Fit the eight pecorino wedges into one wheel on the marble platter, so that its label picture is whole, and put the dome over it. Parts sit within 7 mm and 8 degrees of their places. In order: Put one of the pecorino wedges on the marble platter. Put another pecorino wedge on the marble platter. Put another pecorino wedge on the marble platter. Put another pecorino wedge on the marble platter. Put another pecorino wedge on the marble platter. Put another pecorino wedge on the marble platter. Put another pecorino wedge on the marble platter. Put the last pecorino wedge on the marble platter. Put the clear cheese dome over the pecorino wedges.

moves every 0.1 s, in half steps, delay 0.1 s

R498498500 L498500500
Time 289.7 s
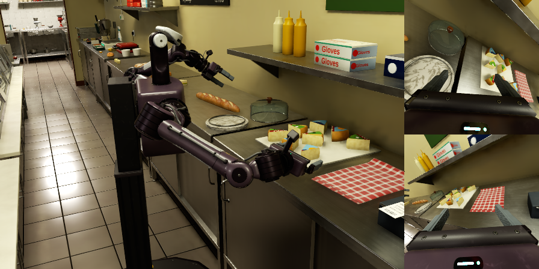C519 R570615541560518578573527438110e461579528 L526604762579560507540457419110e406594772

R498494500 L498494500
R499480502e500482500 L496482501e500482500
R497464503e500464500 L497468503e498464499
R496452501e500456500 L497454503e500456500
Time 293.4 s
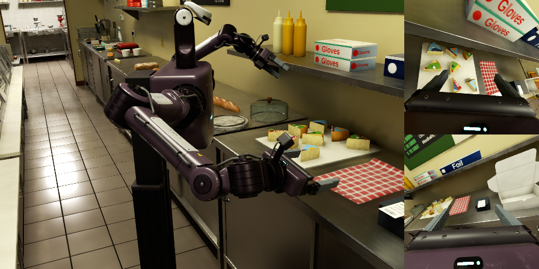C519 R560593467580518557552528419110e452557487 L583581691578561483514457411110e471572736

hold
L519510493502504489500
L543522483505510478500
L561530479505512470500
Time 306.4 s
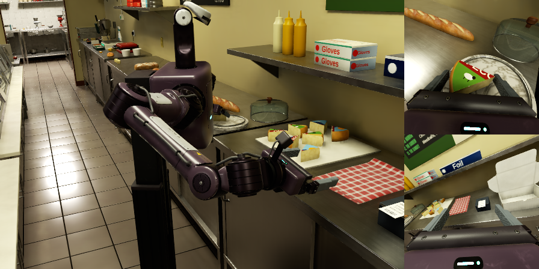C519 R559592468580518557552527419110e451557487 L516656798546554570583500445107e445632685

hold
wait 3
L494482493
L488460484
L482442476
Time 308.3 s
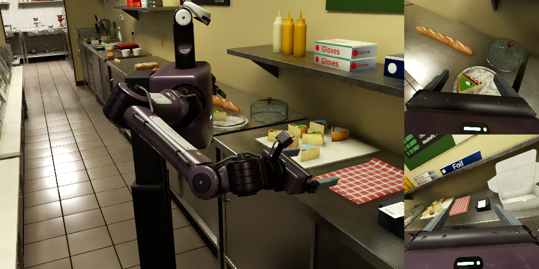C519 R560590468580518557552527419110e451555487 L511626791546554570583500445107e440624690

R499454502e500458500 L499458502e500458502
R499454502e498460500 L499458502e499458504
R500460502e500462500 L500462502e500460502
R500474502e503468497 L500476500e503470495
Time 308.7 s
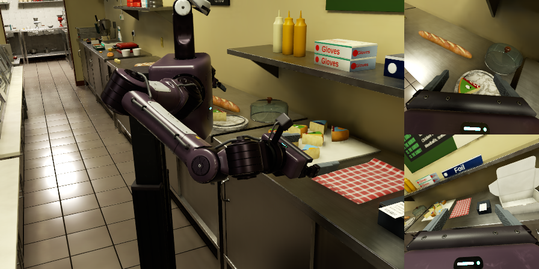C519 R559582468580518557552527419110e451548487 L511617791546554570583500445107e440616691

Le502486493
hold
hold
hold
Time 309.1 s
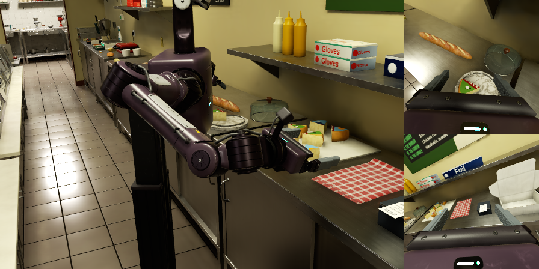C519 R560580468580518557552527419110e452544487 L511615790546554570583500445107e440613689

hold
B503500500
B512502500
B523504500
B527505499
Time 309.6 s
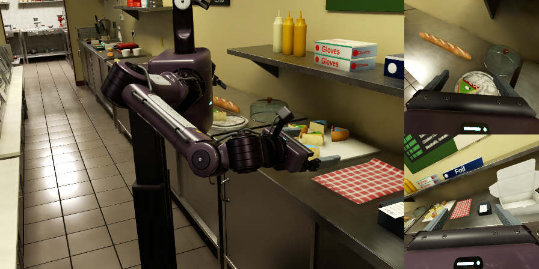C519 R560579468580518557552527419110e454544487 L512615790547554570583500445107e442613690

B521504500
hold
hold
hold
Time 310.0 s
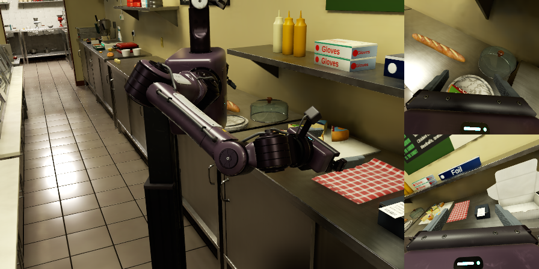C519 R574581468580519557552528419110e463544487 L525616791546555570583501445107e451613690

L488498501
hold
R515504503
hold
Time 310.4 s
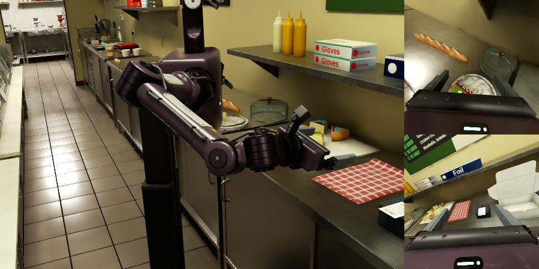C519 R568579468580518557552527419110e462544487 L520615791547554570583500445107e450613690

hold
hold
hold
L518504490498500500488
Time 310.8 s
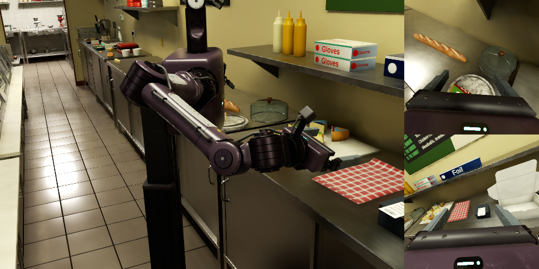C519 R570580468580518557552527419110e462544487 L522615791546554570583500445107e451613690

L543510475
L563516462499498502500
L571518454497496503500
L581518450496496501500
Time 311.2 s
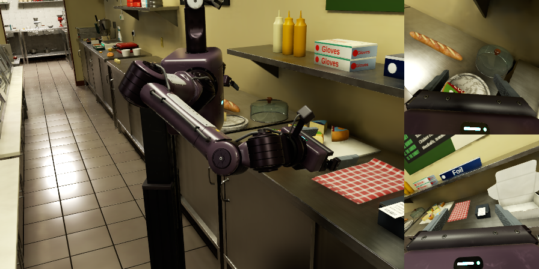C519 R570580468580518557552527419110e462544487 L530617786545555570584500445107e452614691

L584522447494498501500e531516526
L585522445495498503500e537516534
L587522444495498503500
L588524446495498503500
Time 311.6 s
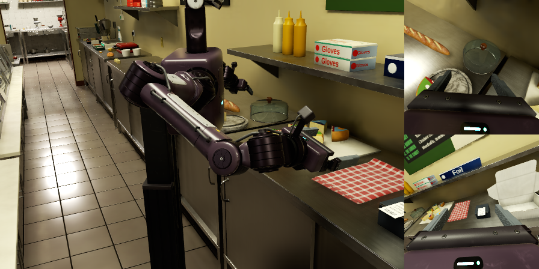C519 R570580468580518557552527419110e462544487 L551622772542559569585500448095e461618699

L588524446495496503500
L585524445e573522532
L585524445496498501500e581530520
L585526445494498501500e590530515
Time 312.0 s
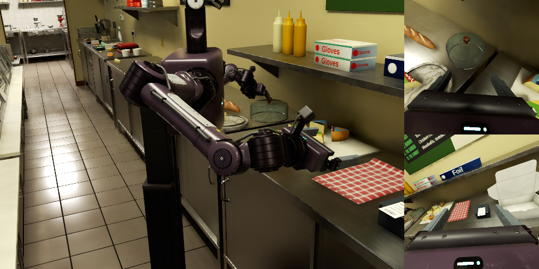C519 R570580468580518557552527419110e462544488 L571627759539562568587500450095e476622707

L586526447495498503500e589524512
L584526445495498503500e583516511
L584526445494498501500e579508512
L584526445494496501500
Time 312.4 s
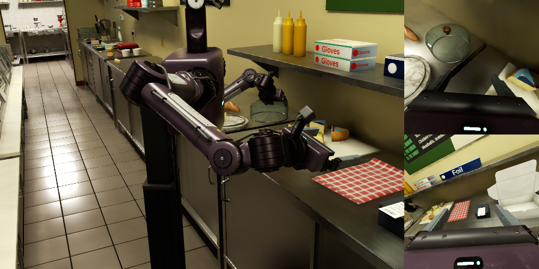C519 R570580468580518557552527419110e462544488 L588632748536565567588501452095e491626709

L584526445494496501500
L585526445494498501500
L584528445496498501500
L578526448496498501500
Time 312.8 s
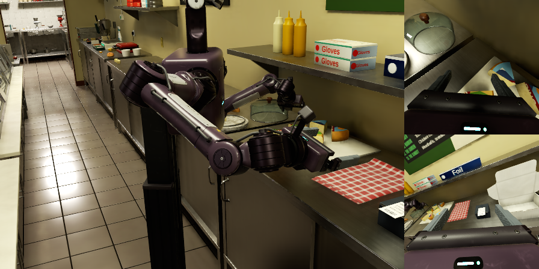C519 R570580468580518557552527419110e462544488 L608638735533568565589500454095e510625711

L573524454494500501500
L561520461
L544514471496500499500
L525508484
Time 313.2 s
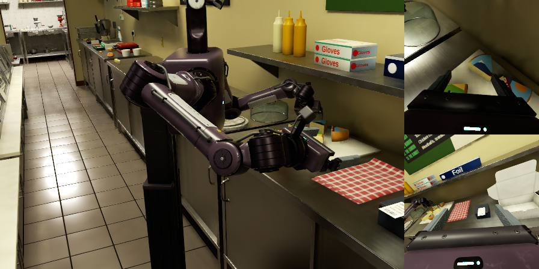C519 R570580468580518557552527419110e462544488 L624644724531570564590501456095e526622711

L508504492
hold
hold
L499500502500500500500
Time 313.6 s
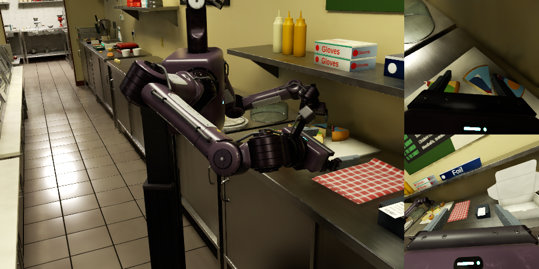C519 R570580468580518557552527419110e462544488 L628645722531571563590500456095e529621710

hold
L500500500
L509498487502496500500
L520494473505494497500
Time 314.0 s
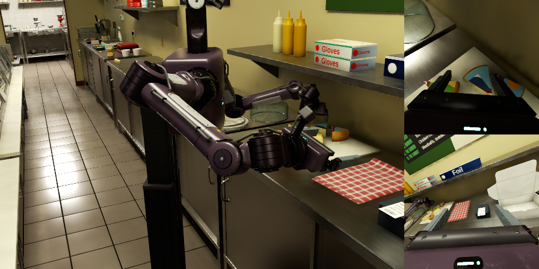C519 R570580468580518557552527419110e462544488 L628645721531570564590500456095e531620709

L533492459507492496500
L541494449509490496500
L547498439511488495500
L551502436513486495500
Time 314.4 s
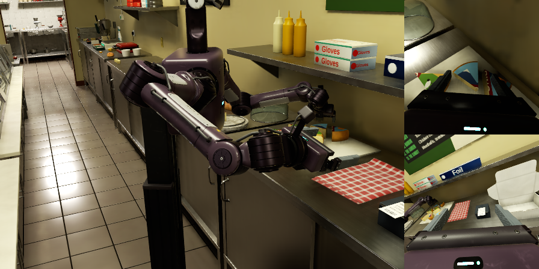C519 R570580468580518557552527419110e462544488 L635644712528566569592500462095e540617707

L549508439513488495500
L542510445511490495500
L532510455509492496500
L523508468507494496500
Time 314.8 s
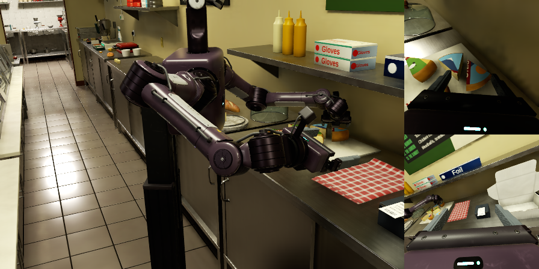C519 R570580468580518557552527419110e462544488 L647646697523557579596500472095e558609695

L512506483
L505502495500500500500
hold
hold
